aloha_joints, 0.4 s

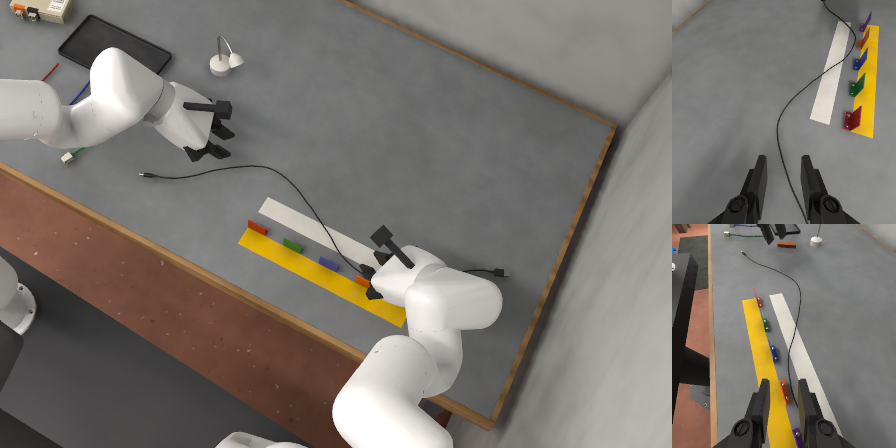R joints 15 -17 -24 144 46 55 -114, 454 -264 954, 19 66 -73, 97 -24 4, 28. L joints 3 -3 14 136 63 32 -102, 523 129 932, 31 -57 -76, -91 -40 -7, 34. Camera -63 -373 2161, 41 16 -90, 51 -85 8
[0.055, -0.059, 0.243, 2.380, 1.102, 0.551, -1.773, 0.38, 0.256, -0.298, -0.415, 2.510, 0.802, 0.961, -1.991, 0.32]

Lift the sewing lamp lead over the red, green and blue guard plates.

[0.070, 0.198, 0.262, 2.220, 1.407, 0.551, -2.066, 0.32, 0.384, 0.007, -0.382, 2.409, 1.120, 0.930, -2.203, 0.25]
